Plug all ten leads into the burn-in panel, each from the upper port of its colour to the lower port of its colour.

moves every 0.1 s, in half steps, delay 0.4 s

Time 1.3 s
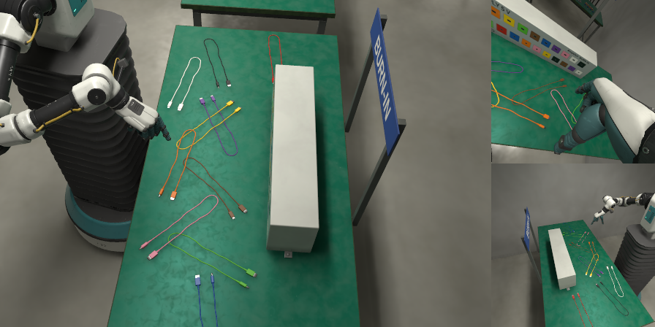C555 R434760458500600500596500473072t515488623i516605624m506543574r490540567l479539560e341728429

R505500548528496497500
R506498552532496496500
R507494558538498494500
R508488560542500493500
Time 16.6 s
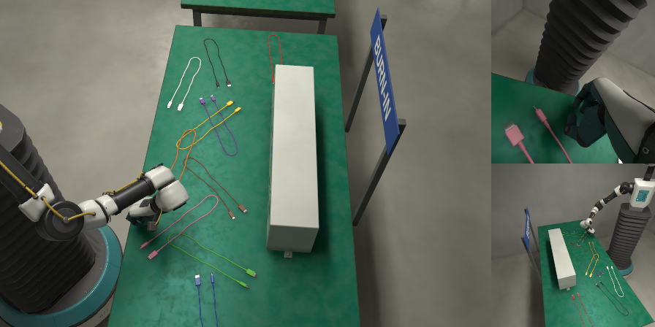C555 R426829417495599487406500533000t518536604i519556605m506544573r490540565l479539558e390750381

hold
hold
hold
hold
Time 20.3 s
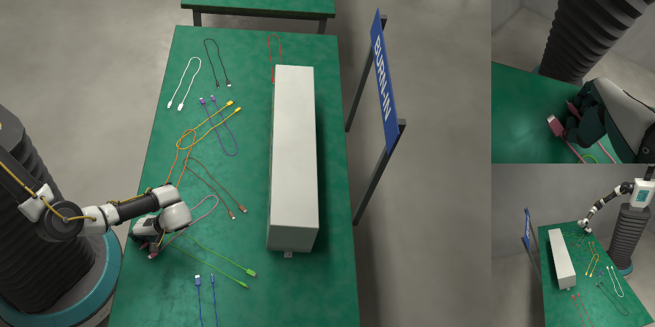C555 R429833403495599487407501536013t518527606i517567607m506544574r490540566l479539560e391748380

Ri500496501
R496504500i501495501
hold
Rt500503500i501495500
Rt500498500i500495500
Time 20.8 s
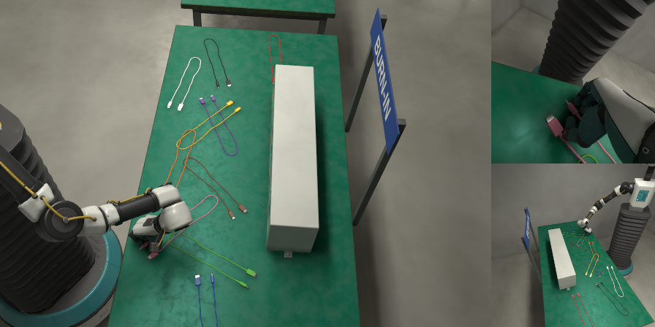C555 R430833403495599487407501536011t518528606i518565607m506544574r490540566l479539560e391748380

Rt500497501
Ri500496501
Ri500496501
Ri500496501
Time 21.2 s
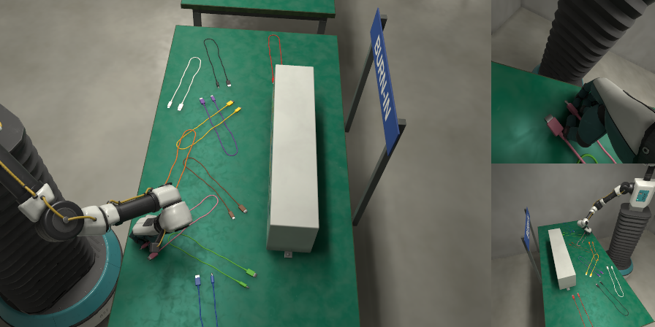C555 R430833403495599487407500536007t518530606i519561607m506544574r490540566l479539560e391748379

Ri501496501
Rt500499501i500498500
Rt500506498i501495497m500500498r500500499l500500499
Rt501512496i502491494m500500497r500500497l501500497
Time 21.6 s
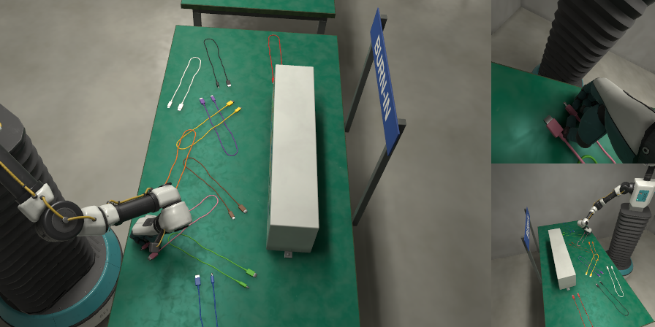C555 R429833403495599487407500536006t518529605i519557607m506544574r490540566l479539560e391748379

Rt502515494i503488492m500500497
R496498502m500500497r500500497l501501497
R494486504t502513493i503485491m500500497r500500497l501500497
R498470504500502500500i504484490m500500497
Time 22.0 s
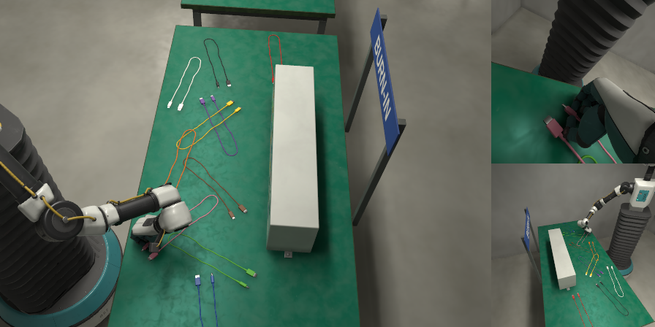C555 R429833403495599487407500536004t517530605i519553607m506544574r490540566l479539560e391748380

R506456506500508500500t500510494i503486491m500500497r500500497l500500498
R515456513500518500500t500505497i502490494m500500497r500500497l500500498
R527470520500530500500t500504497i502491495m500500497l500500498
R534486526500536500500m500500497r500501497l500501498
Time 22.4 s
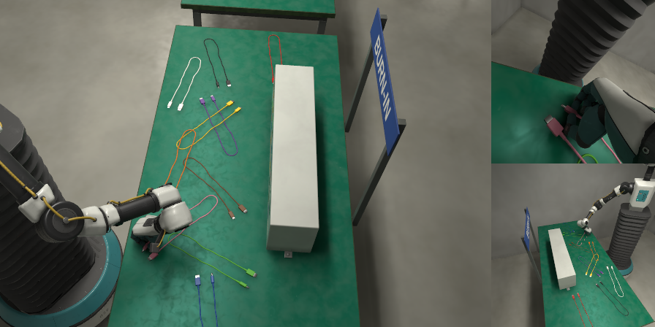C555 R429833403495599487407500537000t518534606i519555608m507544570r490540562l479540556e391748379

R536494528500540500500m500500497
R536496528500540500500m500501498l500501499
R538496526500540498500
R536496526500540498500m500501499r499501499l500501499
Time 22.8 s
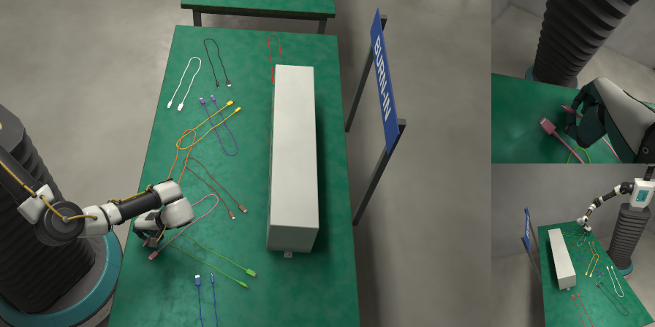C555 R431826404494599487410500544000t518534606i519554608m507544567r490540559l479539553e395741375

R535494524500540500500
R535494524500540500500
R531496524500540498500t500503497r500502499
R529496522500540498500
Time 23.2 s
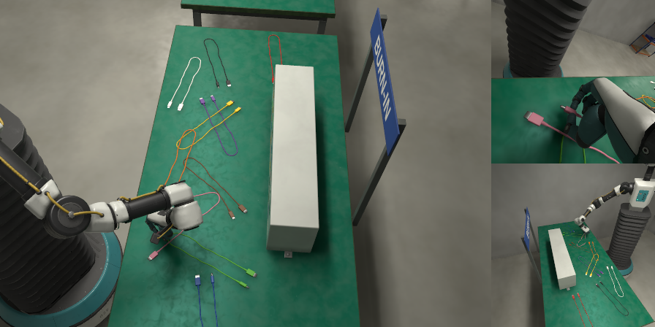C555 R440825411490599490428500570000t518534606i520554609m507545563r490541557l479541552e397742380

R527494518500538498500
R525494516500540500500
R521496513500540500500
R519496513500540498500
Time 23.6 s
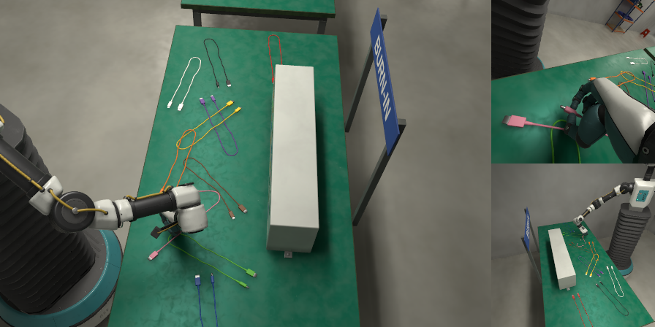C555 R448825415488599493451500587001t518534606i520554609m507545563r490542556l478541551e399742383

R517494511500540498500
R515494511500540500500
R515494509500540500500
R513496509500540500500
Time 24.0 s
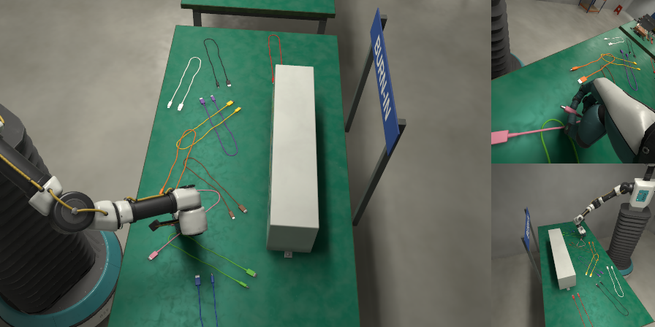C555 R453825419486599497477500597001t518534606i520554609m507545563r490543556l478541551e399741381

R514496507498540498500
R512496507498540498500
R510496507500538498500
R510494505500540500500
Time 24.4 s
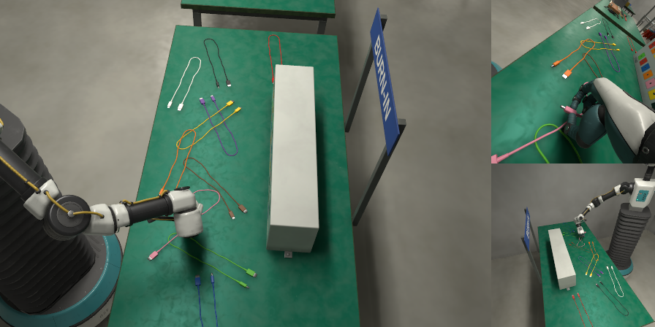C555 R457825421486599501506500600001t518534606i520554609m507545563r490543556l478541551e398738377

R510496505500540500500
R510496505498540500500
R508496504498540498500
R506496502500542498500
